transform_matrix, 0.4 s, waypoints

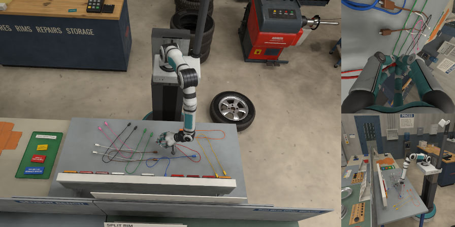R 499 -44 939, -9 -77 -63, -64 -44 63, 5, tips 0 -16 146, 6 -6 141, 5 5 141, -5 8 142, -16 3 144. Base. Camera 1206 4 2393, -55 1 -84, -3 100 4
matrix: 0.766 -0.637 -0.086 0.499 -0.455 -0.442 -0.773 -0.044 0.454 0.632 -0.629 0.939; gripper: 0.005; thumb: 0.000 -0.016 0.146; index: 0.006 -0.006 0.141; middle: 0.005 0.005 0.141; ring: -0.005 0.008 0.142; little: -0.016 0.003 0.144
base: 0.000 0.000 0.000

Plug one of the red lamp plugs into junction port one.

matrix: 0.881 -0.404 0.247 0.541 -0.084 -0.647 -0.758 -0.017 0.466 0.647 -0.604 0.945; gripper: 0.000; thumb: 0.000 0.002 0.135; index: -0.008 0.002 0.130; middle: -0.005 -0.007 0.131; ring: 0.005 -0.006 0.130; little: 0.008 0.001 0.130
